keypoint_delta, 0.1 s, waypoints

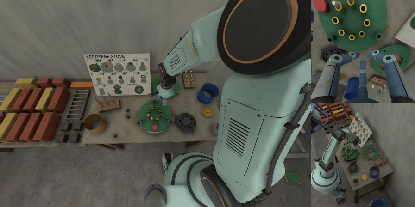R 51 595 339, -2 100 1, 4 -1 100, 21, tips 0 -18 147, 16 9 146, -16 9 147. Base. Head 0 62. Camera 747, 0 89 46, 100 0 0

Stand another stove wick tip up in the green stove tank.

R557508552504499503503500494t500500500i500500499m500500499 B500500500 E496495
